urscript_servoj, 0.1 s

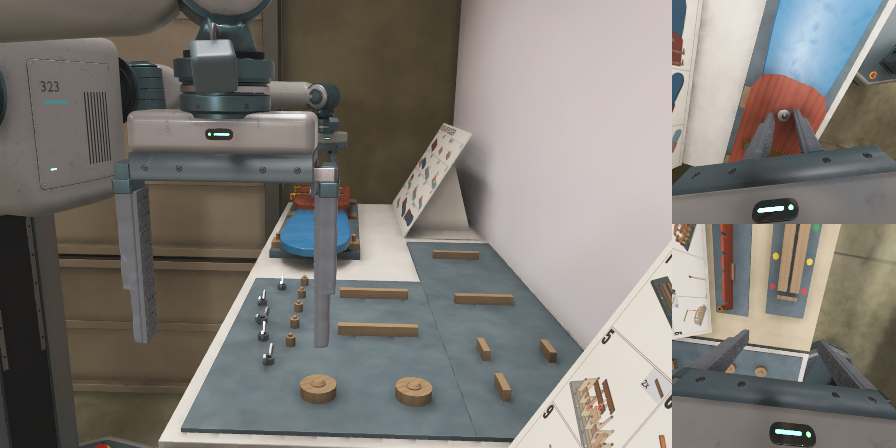R joints 101 55 -94 87 -84 95 -73, 642 -418 177, 0 0 -100, -96 -28 0, 128. L joints 95 101 -96 114 89 -90 -31, 361 623 79, 0 0 -100, -70 -72 0, 35. Torso joints 640. Base. Camera 837 -777 360, -29 93 -24, 95 30 2
servoj([1.7660, 0.9593, -1.6359, 1.5251, -1.4667, 1.6662, -1.2823]) # right
rq_move(0) # right
servoj([1.6590, 1.7588, -1.6698, 1.9856, 1.5507, -1.5626, -0.5437]) # left
rq_move(184) # left
set_torso([0.640])
set_base([0.000, 0.000, 0.0000])

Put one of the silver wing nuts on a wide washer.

servoj([1.6759, 1.7217, -1.6091, 2.0661, 1.5889, -1.6336, -0.4609]) # left
rq_move(194) # left
set_base([0.000, 0.000, 0.0003])
